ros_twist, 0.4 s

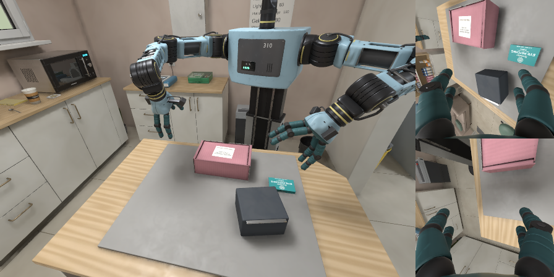R 500 -183 1094, -42 -12 -90, 87 25 -43, 112, tips 18 -67 130, 19 66 130, -19 66 130, -19 -66 131. L 466 238 1088, 27 -58 -77, -31 70 -64, 111, tips 19 65 131, 19 -63 132, -19 -63 132, -19 63 132. Base. Camera 951 290 1420, -69 -48 -54, -54 84 -4

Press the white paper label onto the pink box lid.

right_twist: {linear: {x: -0.001, y: 0.000, z: 0.000}, angular: {x: 0.00, y: 0.00, z: 0.00}}
right_gripper: {position: 0.112}
right_thumb: {thumb_x: 0.000, thumb_y: 0.000, thumb_z: 0.000}
right_index: {index_x: 0.000, index_y: 0.000, index_z: 0.000}
right_middle: {middle_x: 0.000, middle_y: 0.000, middle_z: 0.000}
right_ring: {ring_x: 0.000, ring_y: 0.000, ring_z: 0.000}
left_twist: {linear: {x: -0.017, y: 0.016, z: 0.029}, angular: {x: 0.00, y: 0.00, z: 0.00}}
left_gripper: {position: 0.112}
left_thumb: {thumb_x: 0.000, thumb_y: 0.000, thumb_z: 0.000}
left_index: {index_x: 0.000, index_y: 0.000, index_z: 0.000}
left_middle: {middle_x: 0.000, middle_y: 0.000, middle_z: 0.000}
left_ring: {ring_x: 0.000, ring_y: 0.000, ring_z: 0.000}
cmd_vel: {linear: {x: 0.000, y: 0.000}, angular: {z: 0.000}}
